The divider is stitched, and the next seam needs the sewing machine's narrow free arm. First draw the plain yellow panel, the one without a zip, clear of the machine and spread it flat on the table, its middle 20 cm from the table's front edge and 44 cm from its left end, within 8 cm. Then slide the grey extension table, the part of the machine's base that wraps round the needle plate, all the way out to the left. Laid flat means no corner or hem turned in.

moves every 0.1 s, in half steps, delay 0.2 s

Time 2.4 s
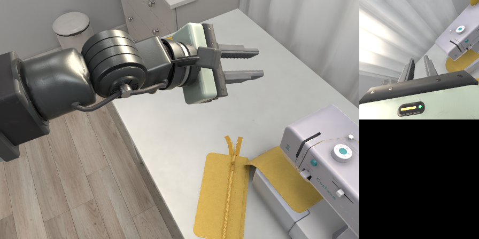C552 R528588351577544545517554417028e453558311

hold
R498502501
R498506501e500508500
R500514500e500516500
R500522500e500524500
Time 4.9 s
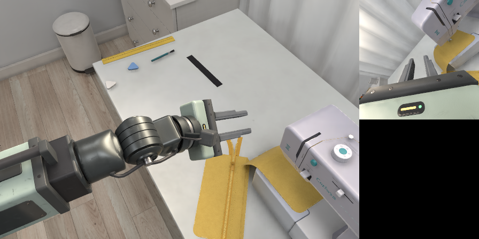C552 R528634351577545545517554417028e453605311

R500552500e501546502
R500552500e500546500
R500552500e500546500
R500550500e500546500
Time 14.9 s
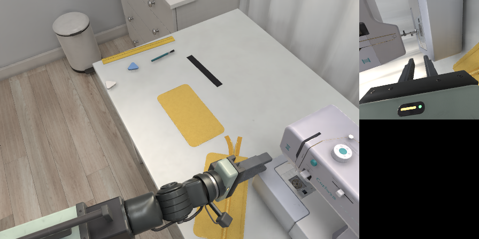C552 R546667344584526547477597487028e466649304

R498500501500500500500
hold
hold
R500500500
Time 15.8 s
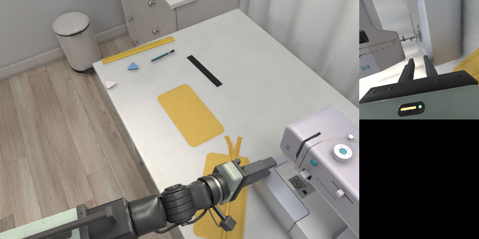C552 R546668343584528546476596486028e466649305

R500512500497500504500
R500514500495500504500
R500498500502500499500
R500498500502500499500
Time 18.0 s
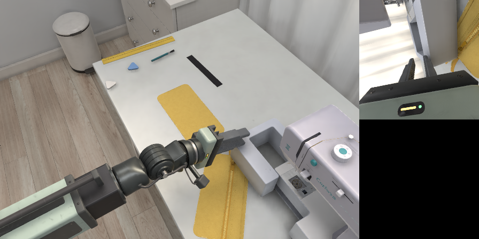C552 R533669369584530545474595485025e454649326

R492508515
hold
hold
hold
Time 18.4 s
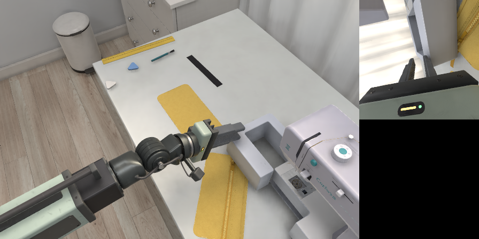C552 R531669373584530545474595485025e453649330

R496502511
R495490509e500482504
R495472509e499468503
R499454503e500456500
R500444500e499452498
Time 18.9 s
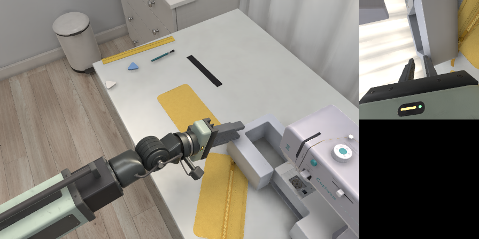C552 R530668374584531545473595485028e453646330

R500444500e499454498
R500448500e500454500
R500458500e501454502
R500474500e501468502
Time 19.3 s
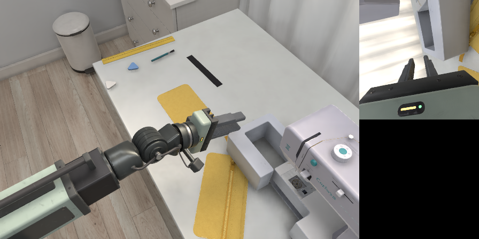C552 R530658374584530546474595486028e452638330

hold
hold
hold
hold
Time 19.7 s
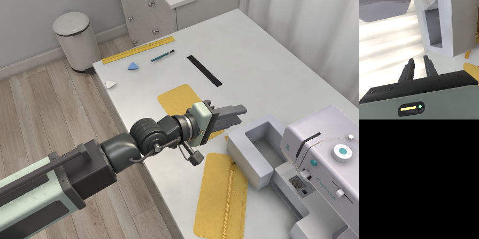C552 R530653374583531546472595485028e453631330

hold
hold
hold
hold
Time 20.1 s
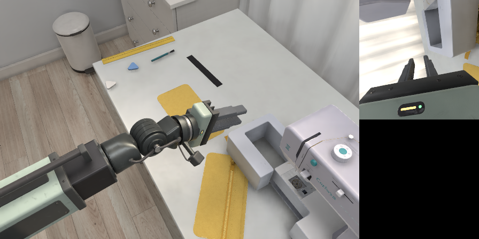C552 R530653374583531546473595485028e453632330

hold
hold
hold
hold
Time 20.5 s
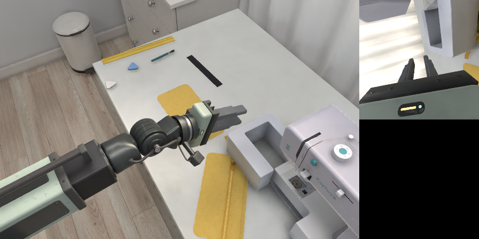C552 R530653374583531546473595485028e453632330

done
